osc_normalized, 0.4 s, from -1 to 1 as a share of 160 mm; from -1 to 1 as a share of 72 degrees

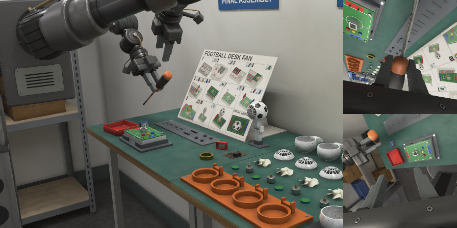R 421 -92 321, 0 60 -80, 0 -80 -60, 50. L 474 142 162, 25 -55 -80, 91 41 0, 26. Base. Camera -32 -1339 469, 34 91 -25, 93 -37 -6

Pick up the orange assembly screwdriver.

[0.001, 0.007, -0.008, 0.000, 0.000, 0.000, 0.09, -0.195, -0.492, 0.113, -0.123, -0.030, -0.239, 0.72, 0.000, 0.000, 0.000]
